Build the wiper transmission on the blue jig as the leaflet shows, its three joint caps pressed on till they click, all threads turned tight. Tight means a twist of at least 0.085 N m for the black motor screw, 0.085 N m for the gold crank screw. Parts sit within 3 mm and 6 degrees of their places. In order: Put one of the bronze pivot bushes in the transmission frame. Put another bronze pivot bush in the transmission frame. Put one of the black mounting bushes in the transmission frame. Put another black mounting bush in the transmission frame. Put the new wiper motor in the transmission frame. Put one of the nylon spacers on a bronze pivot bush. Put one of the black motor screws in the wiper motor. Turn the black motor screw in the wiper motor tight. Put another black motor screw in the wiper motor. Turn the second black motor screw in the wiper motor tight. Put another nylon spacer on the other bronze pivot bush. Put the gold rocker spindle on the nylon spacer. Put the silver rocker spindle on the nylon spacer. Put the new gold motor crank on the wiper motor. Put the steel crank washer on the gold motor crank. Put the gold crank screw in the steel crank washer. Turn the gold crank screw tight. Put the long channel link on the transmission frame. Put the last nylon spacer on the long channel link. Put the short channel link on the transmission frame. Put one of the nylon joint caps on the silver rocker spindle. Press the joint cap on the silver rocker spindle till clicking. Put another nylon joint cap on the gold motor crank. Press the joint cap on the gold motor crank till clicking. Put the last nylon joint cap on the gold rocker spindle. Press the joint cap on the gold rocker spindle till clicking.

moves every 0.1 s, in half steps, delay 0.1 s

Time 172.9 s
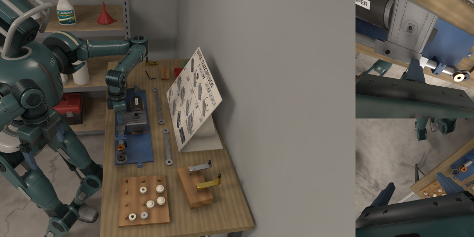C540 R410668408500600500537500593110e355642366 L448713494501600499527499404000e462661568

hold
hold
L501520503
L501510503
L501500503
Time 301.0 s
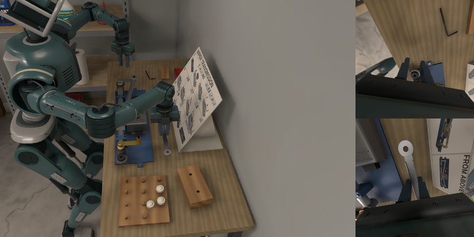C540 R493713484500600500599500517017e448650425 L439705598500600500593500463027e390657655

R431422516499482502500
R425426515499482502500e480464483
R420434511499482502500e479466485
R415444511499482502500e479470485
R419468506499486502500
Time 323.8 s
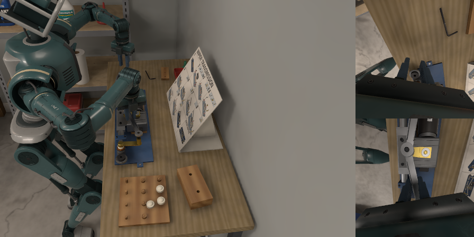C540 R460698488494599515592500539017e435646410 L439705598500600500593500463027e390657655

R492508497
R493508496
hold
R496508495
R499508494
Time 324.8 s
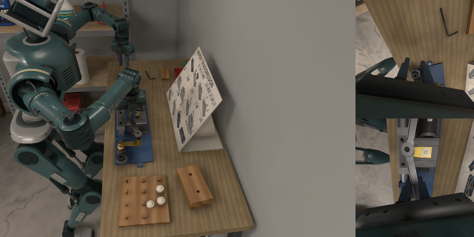C540 R460699488493599515592501539017e434647410 L439705598500600500593500463027e390657655

R506508501
hold
R502508501
hold
R500508500
R498508499
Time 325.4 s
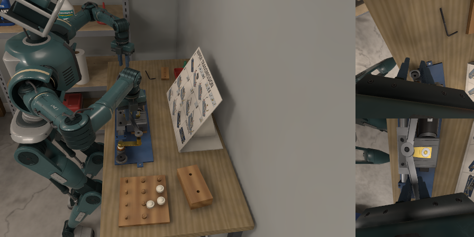C540 R460699488493599515592501539017e435647410 L439705598500600500593500463027e390657655

hold
hold
R498500499
R498492499
R500484500
R500480500
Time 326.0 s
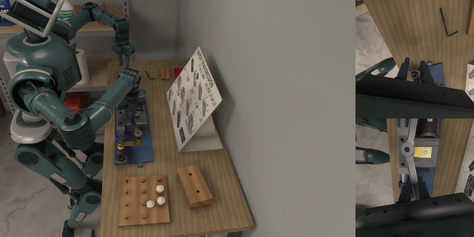C540 R460698488493599515592501539017e434647410 L439706598500600500593500463027e390657655

hold
R500496500
hold
hold
R500496500503500502500
R502494501507498504500
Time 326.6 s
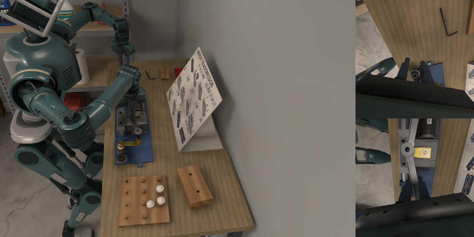C540 R460695488493599515592501539017e434646410 L439705598500600500593500463027e390657655

R502494501507498504500
R500494500507500504500
hold
hold
hold
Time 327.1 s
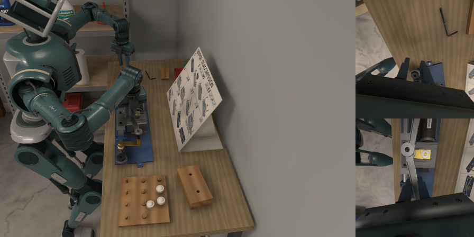C540 R460694488489597520592502540017e433647409 L439705598500600500593500463027e390657655

R500506500498500499500
R500510500497500498500e502492504
R499512502
R499510502
R498510499502500501500
R498510499503500502500
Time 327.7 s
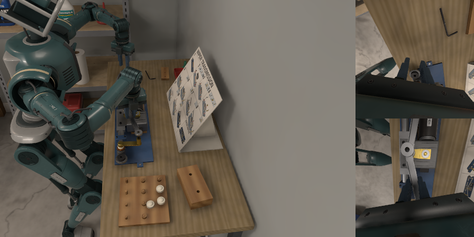C540 R460696488490598519592501539018e433646409 L439705598500600500593500463027e390657655

R500514500503500502500
R500516500505500503500
R498512499
R498508499
hold
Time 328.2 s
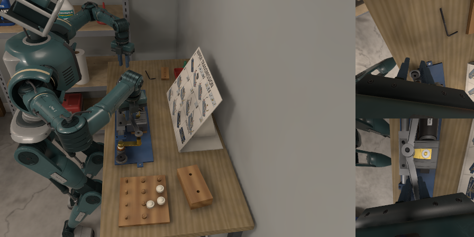C540 R460698488489597522592501539018e433648408 L439705598500600500593500463027e390657655

hold
R500508500
hold
R502508501
hold
R501508503
hold
R498508503
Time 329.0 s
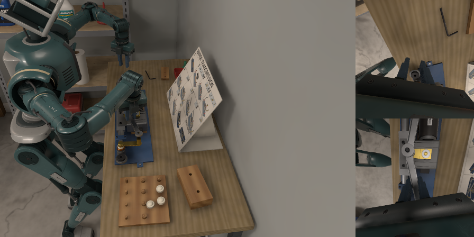C540 R460698488489597522592502540017e433648408 L439705598500600500593500463027e390657655

R496508502
R494508501
R494508499
hold
R495508497
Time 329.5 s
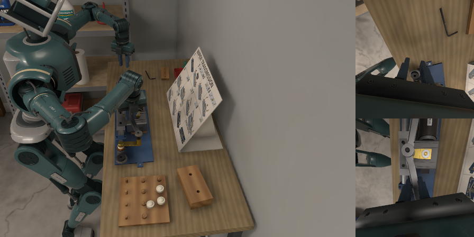C540 R460698488490597522592501539017e432648408 L439706598500600500593500463027e390657655

hold
R498508496
R499508497
R502508497
R503508499
hold
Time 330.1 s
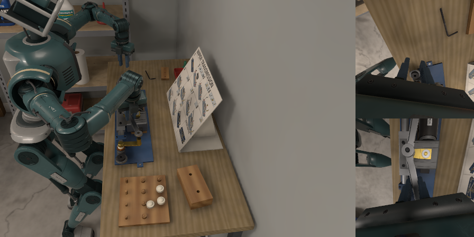C540 R460698488489597522592501539017e432648408 L439705598500600500593500463027e390657655

R502508501
hold
R500508500
R498508499
hold
hold
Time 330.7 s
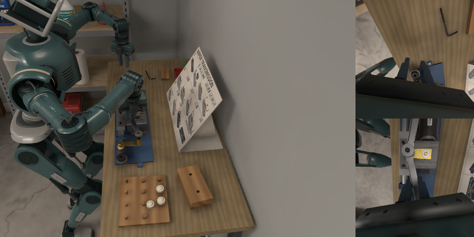C540 R460698488489597522592501539017e433648408 L439705598500600500593500463027e390657655

R500508500
R501508498
R503508499
R504508500
R505508503
hold
R502508504
R501508506
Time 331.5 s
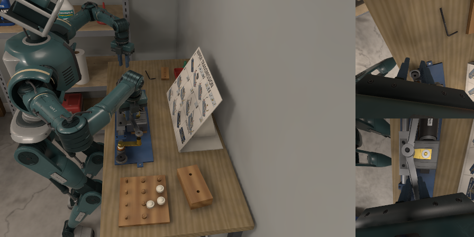C540 R460698488488597522592502540017e433648409 L439705598500600500593500463027e390657655

R500508504
R497508505
R493508503
R492508502
R490508501
R491508499
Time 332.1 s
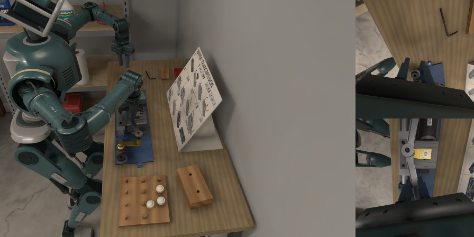C540 R460698488490597522592501539017e433648408 L439705598500600500593500463027e390657655

R492508497
R493508496
hold
R496508495
R499508494
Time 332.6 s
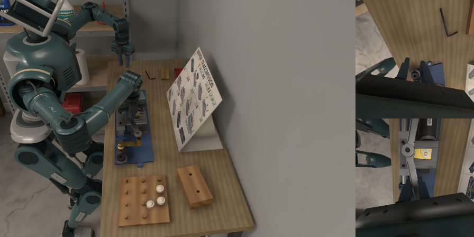C540 R460698488490597523592500539017e432648408 L439706598500600500593500463027e390657655

R501508494
R503508495
R505508496
R507508497
R507508500
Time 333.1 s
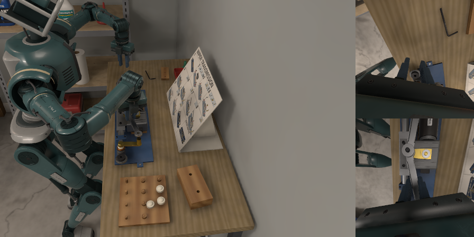C540 R460698488489597523592502539017e432648408 L439705598500600500593500463027e390657655

R504508500
R503508502
R502508501
R500508500
R498508499
hold
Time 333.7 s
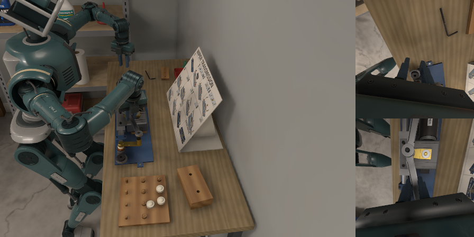C540 R460699488489597522592502540017e433648408 L439705598500600500593500463027e390657655

hold
R498500499
R498492499
R500484500
R500482500
R500488500
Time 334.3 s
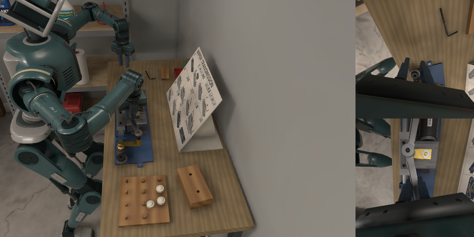C540 R460697488489597522592502539017e433648408 L439705598500600500593500463027e390657655

hold
hold
hold
R500496500503500502500
R500492500508500503500
R500492500508500503500
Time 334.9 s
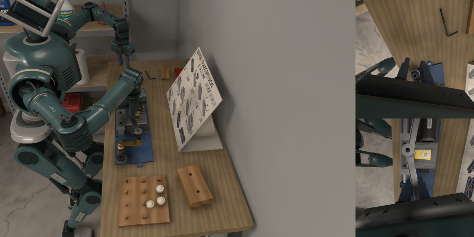C540 R460695488488597523592502540017e432647408 L439705598500600500593500463027e390657655

R500494500505500503500
hold
hold
hold
R502500497503502502500
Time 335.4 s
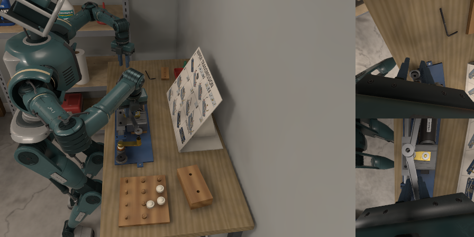C540 R460694488486595527592502540017e431648407 L439705598500600500593500463027e390657655

R501502494506502501500
R501504491506502501500
R501504491506502501500
hold
hold
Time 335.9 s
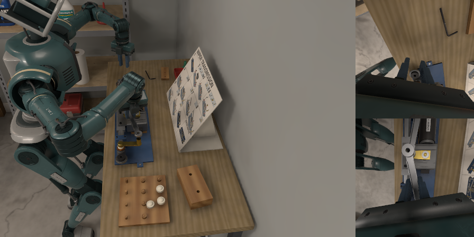C540 R460695486485594532592502538017e429650405 L439705598500600500593500463027e390657655

hold
R500504500502500501500
R500508500503500502500
R500508500503500502500
R500506500503500502500
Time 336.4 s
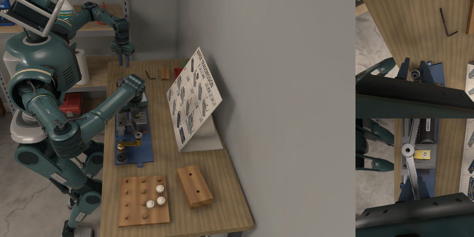C540 R460696486484593533592502538017e428650405 L439705598500600500593500463027e390657655

hold
hold
R500500500
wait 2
R500500504500498500500
R497500508
R496500510500498500500
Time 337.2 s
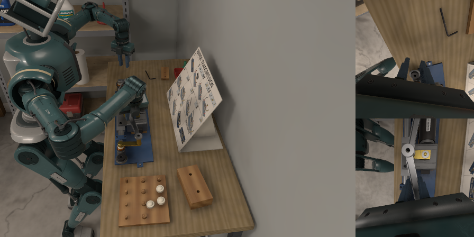C540 R460697486484592534592502539017e428651404 L439705598500600500593500463027e390657655

R499502506498498499500
R501506503497498498500
R500508500496500500500
R500510500494500499500
R500512500495498497500
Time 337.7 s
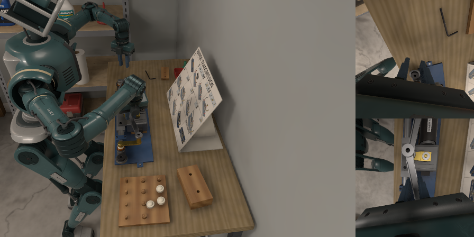C540 R460698488484593532592502540017e430651406 L439705598500600500593500463027e390657655

R500508500497498498500
Re500492500
R500500500
hold
hold
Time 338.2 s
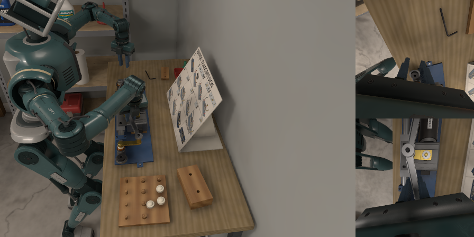C540 R460699488485594530592502540017e431650406 L439705598500600500593500463027e390657655

R500500500
R500502500500500500510
hold
R500502500
hold
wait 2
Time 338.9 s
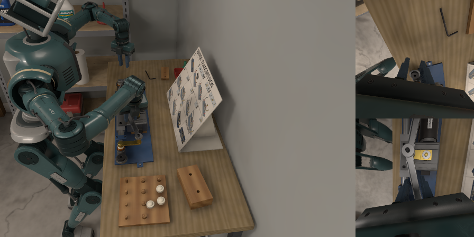C540 R460700488485594530592502540027e431650406 L439705598500600500593500463027e390657655

R500478500 L497500524
R502458497498500499511 L494500548
R510456485495500497500 L489500571
R518468467492498495500 L488500587
R530482441490498494500 L489500590
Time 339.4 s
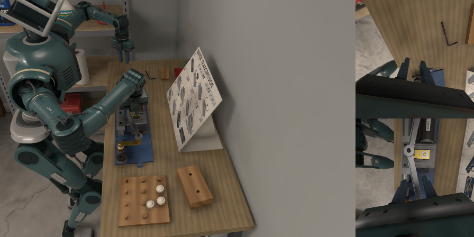C540 R461692485486595527592502540038e430648406 L437706610500600500593500463027e381657657

R539496423489498495500 L489500582
R544506410489500495500 L490500565
R544512407490500494500 L493500545
R544516407492498495500 L497500524
R545520408490498496500e480504487
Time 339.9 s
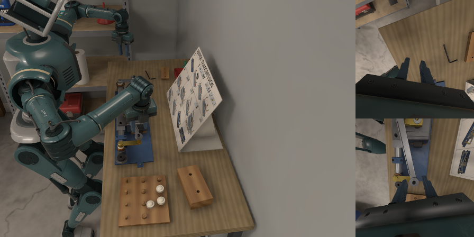C540 R472692463491598518591500541038e424649402 L434706628500600500593500463027e366657658

R546522406490498496500e485504490
R545522408492498495500e486506492
R543526409492498495500e490506494
R543530409492498495500
R542536413490498494500
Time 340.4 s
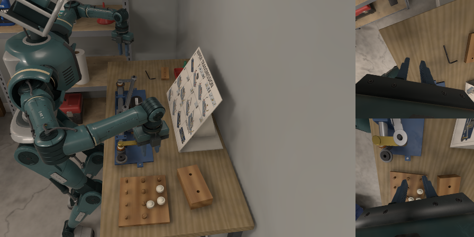C540 R484699438495599511591500542038e420651399 L434706628500600500593500463027e366657658

R539544418490498494500
R532556433490498494500
R525564452490500494500
R514556473492500495500
R506542490
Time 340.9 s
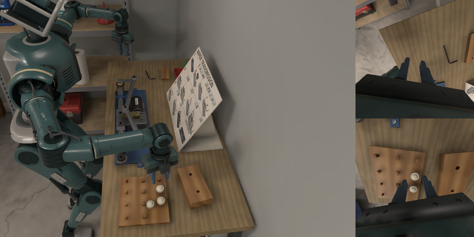C540 R493713420500600502590500543038e421654399 L435706628500600500593500463027e366657658

R501522498
hold
R499500502
hold
R500502500
R498514499
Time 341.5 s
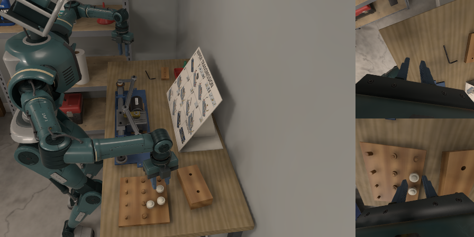C540 R493717419501600501590499544038e421656399 L435706628500600500593500463027e366657658

R497528498
R498530499
R500524500
R500514500
hold
